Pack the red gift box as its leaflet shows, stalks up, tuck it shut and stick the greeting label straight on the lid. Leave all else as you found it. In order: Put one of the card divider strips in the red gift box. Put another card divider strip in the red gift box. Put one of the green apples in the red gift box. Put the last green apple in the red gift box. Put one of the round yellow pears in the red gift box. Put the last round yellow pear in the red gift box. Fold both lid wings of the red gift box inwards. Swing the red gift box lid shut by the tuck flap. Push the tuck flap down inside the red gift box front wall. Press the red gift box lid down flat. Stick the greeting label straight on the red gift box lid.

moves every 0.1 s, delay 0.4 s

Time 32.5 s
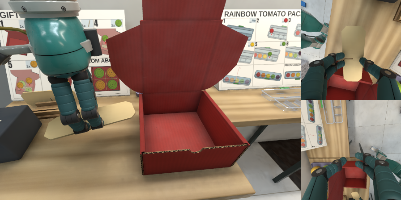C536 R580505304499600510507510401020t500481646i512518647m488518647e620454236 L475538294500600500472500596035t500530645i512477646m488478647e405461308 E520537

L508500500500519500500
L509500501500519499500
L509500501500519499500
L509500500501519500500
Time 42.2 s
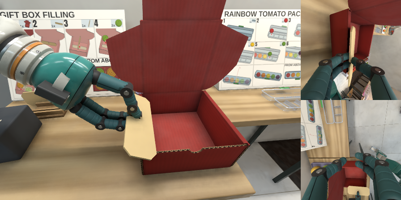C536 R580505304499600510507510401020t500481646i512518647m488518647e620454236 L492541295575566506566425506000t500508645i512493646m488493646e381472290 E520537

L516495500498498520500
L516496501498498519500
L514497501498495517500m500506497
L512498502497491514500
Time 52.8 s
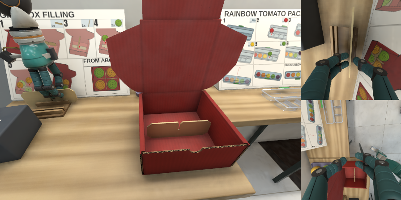C536 R580505304499600510507510401020t500481646i512518647m488518647e620454236 L426554336500600496484504599008t500513646i512488647m488489647e380462290 E520537

L500483500t500492495i500506496m500507496
L500479500t500488493i500509495m500510495
L500471500t500487494
L500460499t500488494i500509496m500510496
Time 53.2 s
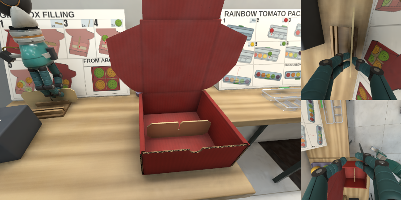C536 R580505304499600510507510401020t500481646i512518647m488518647e620454236 L426553336500600496484504599000t500509647i512492648m488492648e380461290 E520537

L504458495500503500500
L510463487500507500500
L515475480499511500500
L520487475499515500500
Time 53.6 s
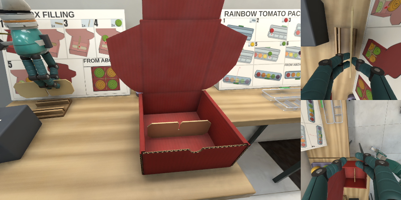C536 R580505304499600510507510401020t500481646i512518647m488518647e620454236 L426544336500600496484504599000t500508645i512492646m488493646e379457288 E520537

L523495472499518500500
L524498470500519500500
L525499469500519500500
L525500468500518500500e506500507
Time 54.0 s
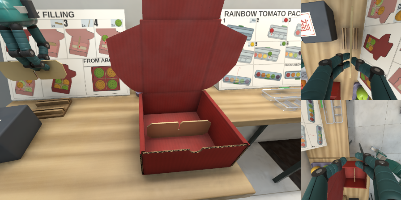C536 R580505304499600510507510401020t500481646i512518647m488518647e620454236 L430528331500600497494503600000t500508645i512492646m488493647e377450284 E520537

L525500468499518499500
L525500468499519499500
L525500469500519500500
L525499469500518500500
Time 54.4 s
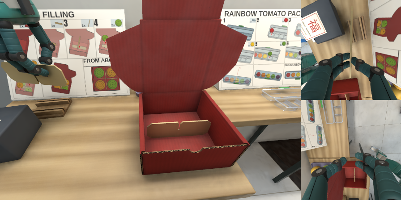C536 R580505304499600510507510401020t500481646i512518647m488518647e620454236 L440527318499600497521504598000t500508645i512492646m488493647e378450285 E520537

L526499471499518500500
L527500474499519500500
L529500478500519500500
L531500482500518500500
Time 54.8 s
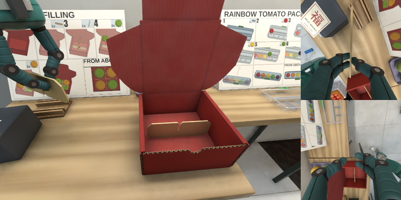C536 R580505304499600510507510401020t500481646i512518647m488518647e620454236 L451527305498600497547504588000t500508645i512492646m488493647e381452290 E520537

L534501487500518500500e537512526
L536501492499518500500e541510524
L537500496500518499500e543510521
L538501498500519499500e543511519
